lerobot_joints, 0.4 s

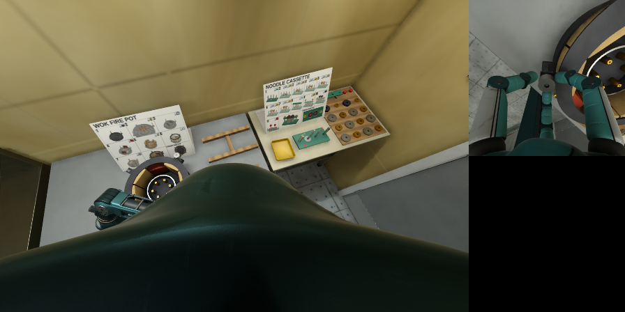R joints -75 19 79 32 -74 125, 140 449 133, 0 -1 -100, 62 -78 1, 34, tips 0 -27 151, 21 12 151, -21 12 152. Torso joints 839. Base. Camera 90 -1 911, 41 -1 -91, -2 -100 0
{"j1.pos": -75.3, "j2.pos": 19.1, "j3.pos": 78.8, "j4.pos": 32.0, "j5.pos": -74.3, "j6.pos": 124.7, "grip.pos": 23, "thumb_x.pos": 0.0, "thumb_y.pos": -27.1, "thumb_z.pos": 151.4, "index_x.pos": 21.3, "index_y.pos": 12.3, "index_z.pos": 151.1, "middle_x.pos": -21.0, "middle_y.pos": 12.1, "middle_z.pos": 151.8, "t1.pos": 839.4, "forward.pos": 0.0, "left.pos": 0.0, "turn_left.pos": 0.0}

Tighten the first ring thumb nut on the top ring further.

{"j1.pos": -74.2, "j2.pos": 21.1, "j3.pos": 75.6, "j4.pos": 36.3, "j5.pos": -79.4, "j6.pos": 114.4, "grip.pos": 16, "thumb_x.pos": 0.0, "thumb_y.pos": -15.8, "thumb_z.pos": 151.8, "index_x.pos": 21.3, "index_y.pos": 12.1, "index_z.pos": 151.6, "middle_x.pos": -15.6, "middle_y.pos": 9.2, "middle_z.pos": 151.0, "t1.pos": 839.4, "forward.pos": 0.0, "left.pos": 0.0, "turn_left.pos": 0.0}
